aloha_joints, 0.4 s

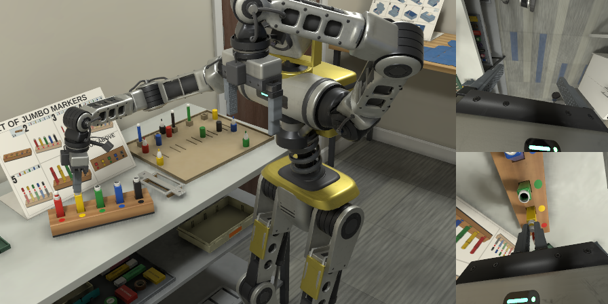R joints 54 52 -48 82 -119 90 -144, 525 -377 125, 17 -5 -98, 28 96 0, 11. L joints -23 142 51 81 136 -108 33, 389 259 516, 0 0 -100, 0 100 0, 110. Torso joints 467. Base. Camera 971 969 935, -52 -71 -47, -79 61 -4
[-0.393, 2.479, 0.893, 1.418, 2.381, -1.886, 0.571, 1.00, 0.940, 0.912, -0.838, 1.429, -2.072, 1.567, -2.518, 0.10, 0.467, 0.000, 0.000, 0.000]

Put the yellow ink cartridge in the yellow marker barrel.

[-0.393, 2.479, 0.893, 1.418, 2.381, -1.887, 0.571, 1.00, 0.944, 0.906, -0.843, 1.423, -2.076, 1.573, -2.519, 0.24, 0.467, 0.000, 0.000, 0.000]
